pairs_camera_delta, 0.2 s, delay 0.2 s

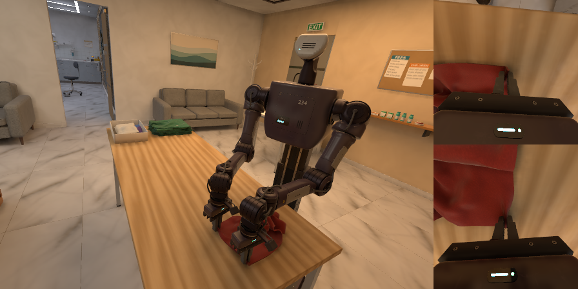R -1 330 834, -7 92 39, -73 22 -65, 6. L 98 390 711, -6 92 39, -87 15 -48, 7. Base. Camera 1423, 11 -93 -36

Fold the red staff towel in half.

R: position x=+5 y=+3 z=+8 rotation rx=+0.1 ry=+0.0 rz=+0.0 grip=-5 | L: position x=+7 y=+3 z=+5 rotation rx=+0.0 ry=+0.0 rz=-0.2 grip=+1 | base forward=+0 left=+0 turn_left=+0.0
